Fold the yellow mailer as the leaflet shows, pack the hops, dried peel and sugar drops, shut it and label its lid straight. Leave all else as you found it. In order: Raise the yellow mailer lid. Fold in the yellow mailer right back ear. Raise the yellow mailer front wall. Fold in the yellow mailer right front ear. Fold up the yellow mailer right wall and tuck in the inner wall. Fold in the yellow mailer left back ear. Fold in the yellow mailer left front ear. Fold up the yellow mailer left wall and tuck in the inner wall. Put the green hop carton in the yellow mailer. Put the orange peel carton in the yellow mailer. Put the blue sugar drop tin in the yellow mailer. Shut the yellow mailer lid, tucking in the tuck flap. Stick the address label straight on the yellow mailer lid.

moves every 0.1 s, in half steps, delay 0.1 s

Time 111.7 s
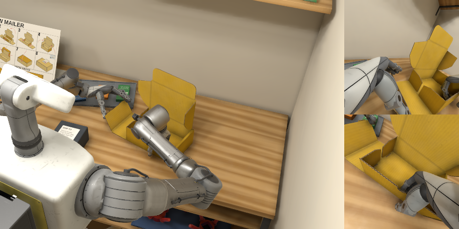C541 R499821557477594474546534582019t516533634i524569635m507569635r489573632e540769470 L461808609566554448434510426103t507521629i525387635m510387635r498387630e365772544

Rr500503502 L585556479464490533500m497501500r482502502
Ri503516502m501515505r500499501 L576524479476490522500r501500500
Ri503517502m501517505r500501501 L564512471i497501500r506499499
Ri503519503 L544486473486492511500t501496501i499501500
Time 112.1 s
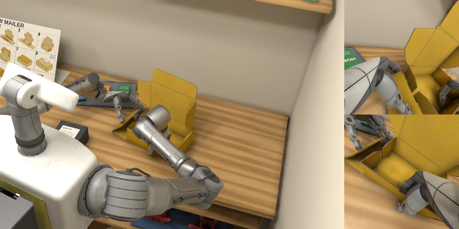C541 R499822558476593474545535582018t516533634i525568635m507568635r489570632e540769470 L477815603560553440435488425103t509508633i525387635m507387635r484388632e376769547

Rm500518506 L525466483483494515500
Rr500502501 L508460490482496516500t500501499
L498466489482496513500t500502500i501501501
Rm500518506r500501500 L495470489484496512500t499504499r501500500
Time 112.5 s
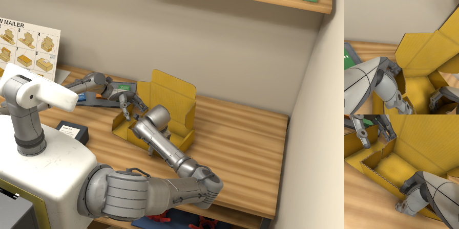C541 R499822558476593474545535582019t516533634i525568635m507568635r488570632e541769470 L481808600557552436440473425102t510505633i524385634m507387635r488387631e376766549

L494474487486494511500t499504500i501504502
Ri502519503m500519506 L499484487488486507500i501505502
L506498487495476503500i501505502
L510510485498474501500i501504501
